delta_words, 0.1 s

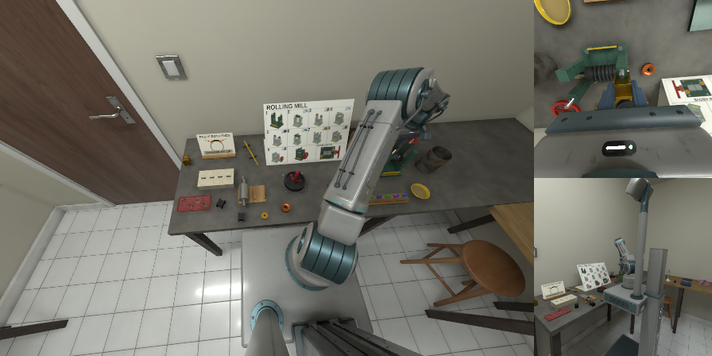R 556 594 539, 0 100 0, -100 0 -9, 28. Base. Camera 1565, 0 85 53, 100 0 0

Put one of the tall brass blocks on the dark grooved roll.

R down 29 close 28 B500500500
